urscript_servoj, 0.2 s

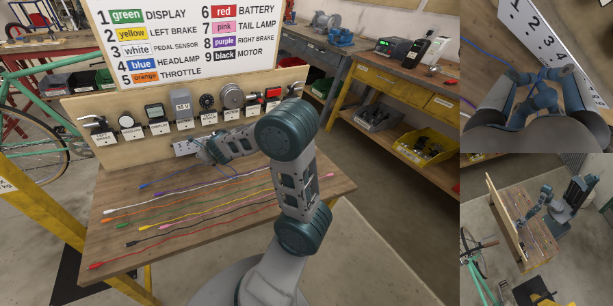R joints 63 -85 14 126 21 -1 112, 615 -75 73, 70 -9 -71, -12 -99 0, 3, tips 0 -10 157, 23 0 157, 0 12 156, 23 0 98. Torso joints 493. Base. Head -27 43. Camera 13 125 670, 64 -34 -69, -46 -89 0
servoj([1.0927, -1.4908, 0.2496, 2.1912, 0.3625, -0.0143, 1.9604])
rq_move(250)
set_thumb([0.000, -0.010, 0.157])
set_index([0.023, 0.000, 0.157])
set_middle([0.000, 0.012, 0.156])
set_ring([0.023, 0.000, 0.098])
set_torso([0.493])
set_base([0.000, 0.000, 0.0000])
set_head([-0.4793, 0.7575])

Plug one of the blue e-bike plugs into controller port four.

servoj([1.0898, -1.4887, 0.2596, 2.1874, 0.3697, -0.0290, 1.9731])
rq_move(255)
set_thumb([0.000, -0.008, 0.156])
set_middle([0.000, 0.011, 0.156])
set_base([0.000, 0.000, 0.0001])
set_head([-0.4765, 0.7574])
